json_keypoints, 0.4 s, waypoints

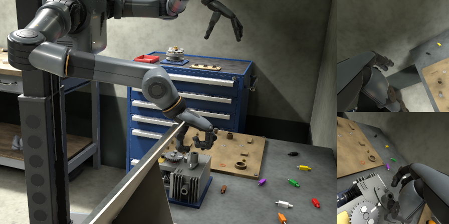R 533 -508 108, 5 0 -100, 97 23 5, 17, tips 17 23 108, 26 69 109, 6 44 74, -13 40 66. L 606 -12 362, 0 0 -100, -100 0 0, 96, tips 17 13 122, 29 -106 123, 6 -107 125, -18 -107 121. Base. Camera 523 -1417 522, -7 95 -32, 99 9 4
{"right": {"points": [526.3, -507.6, 227.7, 514.5, -512.0, 106.9, 550.8, -503.5, 108.8], "thumb": [17.2, 23.0, 107.5], "index": [26.0, 69.5, 108.5], "middle": [5.6, 44.2, 74.4], "ring": [-13.1, 40.4, 66.1]}, "left": {"points": [606.0, -12.5, 482.5, 547.9, -12.5, 362.5, 663.9, -12.5, 362.4], "thumb": [16.9, 12.6, 122.0], "index": [29.1, -106.0, 123.5], "middle": [5.6, -106.9, 124.6], "ring": [-18.0, -107.0, 121.0]}, "base": [0.0, 0.0, 0.000]}

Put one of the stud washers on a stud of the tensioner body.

{"right": {"points": [528.3, -502.9, 236.6, 515.6, -507.7, 115.9, 552.0, -499.8, 117.5], "thumb": [17.3, 24.5, 107.5], "index": [26.2, 68.5, 108.5], "middle": [5.6, 44.2, 74.6], "ring": [-13.1, 40.5, 66.9]}}
